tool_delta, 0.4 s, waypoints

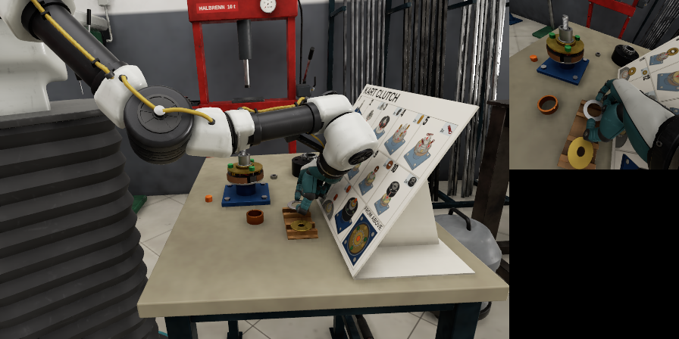R 79 313 639, -38 93 2, 6 0 100, 25, tips 16 19 107, 17 75 108, 7 43 65, -9 41 58, -21 40 53. Base. Camera 1185, -2 32 95, 100 5 0

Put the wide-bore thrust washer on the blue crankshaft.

R561506448501500496485t500507498i501493498m500501498r499501498l500501498 B500500500
